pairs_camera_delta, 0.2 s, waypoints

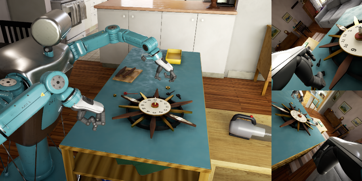R -145 131 806, -1 89 46, 97 -9 21, 0, tips 21 44 80, 17 48 125, 6 43 74. L 163 -50 1297, -1 88 48, -92 -19 34, 29, tips 16 -17 107, 16 -77 108, 7 -44 74. Base. Camera 655, 1 -88 -47

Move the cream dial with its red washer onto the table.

R: position x=+0 y=+0 z=+0 thumb thumb_x=+1 thumb_y=+1 thumb_z=+1 index index_x=+0 index_y=+0 index_z=+0 middle middle_x=+0 middle_y=+1 middle_z=+1 | L: position x=-19 y=+15 z=-51 rotation rx=-0.1 ry=+8.8 rz=+4.7 grip=-1 thumb thumb_x=+0 thumb_y=+0 thumb_z=+0 index index_x=+0 index_y=+0 index_z=+0 middle middle_x=+0 middle_y=+0 middle_z=+0 | base forward=+0 left=+0 turn_left=+0.0
